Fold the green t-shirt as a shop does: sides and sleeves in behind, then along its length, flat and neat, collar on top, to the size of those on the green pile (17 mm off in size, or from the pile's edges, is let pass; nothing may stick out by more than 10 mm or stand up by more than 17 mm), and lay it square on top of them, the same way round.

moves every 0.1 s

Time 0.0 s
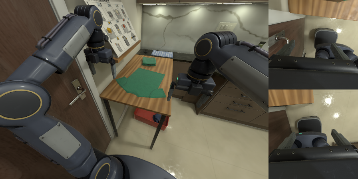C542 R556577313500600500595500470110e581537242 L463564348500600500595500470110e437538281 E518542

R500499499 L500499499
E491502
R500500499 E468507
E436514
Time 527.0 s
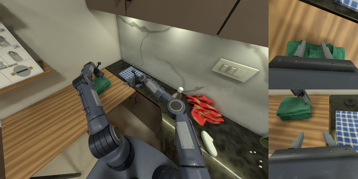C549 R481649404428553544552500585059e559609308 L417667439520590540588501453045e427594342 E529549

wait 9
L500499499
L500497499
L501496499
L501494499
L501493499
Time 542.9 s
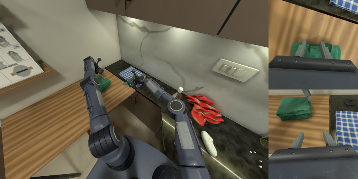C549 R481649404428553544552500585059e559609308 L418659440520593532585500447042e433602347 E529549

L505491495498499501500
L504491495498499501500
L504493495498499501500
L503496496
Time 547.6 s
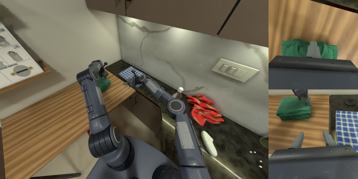C549 R481649404428553544552500585059e559609308 L423667435502596529584514448000e436585344 E529549

L501502499
L501502499
hold
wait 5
L500501499
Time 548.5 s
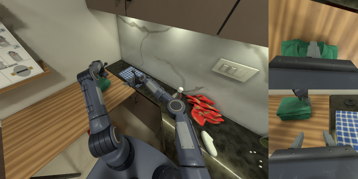C549 R481649404428553544552500585059e559609308 L423667435502596529584514448000e436586344 E529549

L499501499
L498501500
L498501500
L498501500
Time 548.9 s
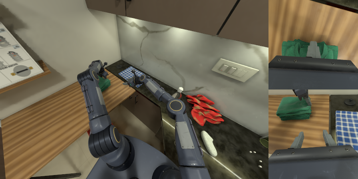C549 R481649404428553544552500585059e559609308 L423667436502596529584514448000e436587345 E529549

L497501500
L496501500
L496501500
L496501500
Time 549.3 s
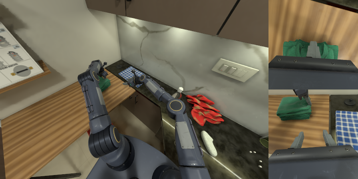C549 R481649404428553544552500585059e559609308 L422667437502596530584514448000e436588345 E529549

L496501499
L497501499
L497501499
hold
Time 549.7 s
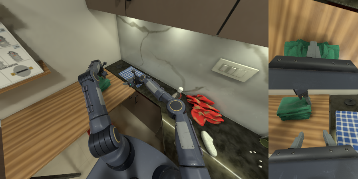C549 R481649404428553544552500585059e559609308 L421667437502595530584514448000e436590345 E529549

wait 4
L499499498
L499497498
L500495498
L500493499
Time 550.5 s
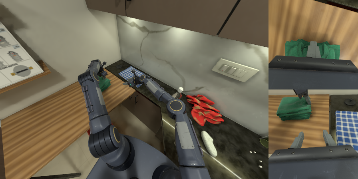C549 R481649404428553544552500585059e559609308 L420666437502596529584514448000e436589345 E529549

L501492499
L501493499
L501493498
L500494498500500500510
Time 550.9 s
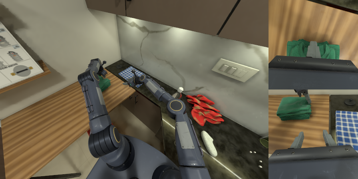C549 R481649404428553544552500585059e559609308 L421664437502596529584514448000e436588345 E529549

L500494498500500499508
L500494499499500497516
L500492499499500496500
L500492498499500496516
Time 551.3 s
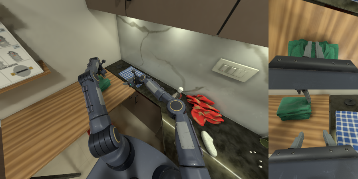C549 R481649404428553544552500585059e559609308 L420662437505596528585511448009e436590345 E529549

L500490498499500496500
L500490499499500496512
L500491499499500496500
L501492498499500495507
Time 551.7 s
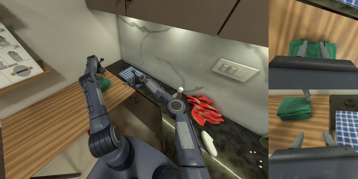C549 R481649404428553544552500585059e559609308 L420658437511596527585504448035e435594346 E529549

L501492498500500496500
L500494498500500497500
L500496498
hold
